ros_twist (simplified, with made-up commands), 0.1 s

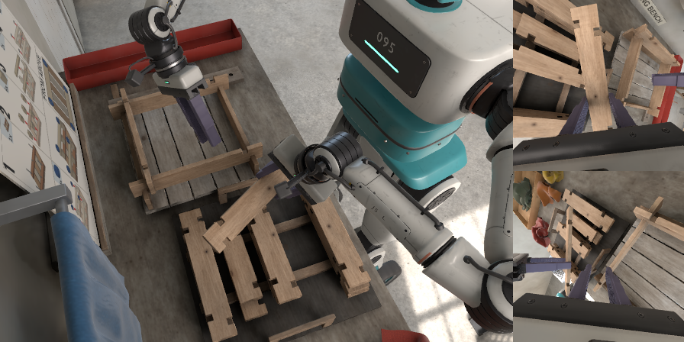R 472 -120 987, -14 51 -85, 23 -82 -53, 34. L 398 28 947, 16 -47 -87, 29 -82 49, 49. Base. Camera 658 411 1709, -27 -47 -84, -87 49 1

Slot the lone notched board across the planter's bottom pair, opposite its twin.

right_twist: {linear: {x: -0.090, y: 0.106, z: 0.017}, angular: {x: 0.44, y: -0.01, z: -0.88}}
right_gripper: {position: 0.034}
left_twist: {linear: {x: 0.004, y: -0.089, z: 0.041}, angular: {x: -0.49, y: -0.09, z: -0.99}}
left_gripper: {position: 0.039}
cmd_vel: {linear: {x: 0.000, y: 0.000}, angular: {z: 0.00}}
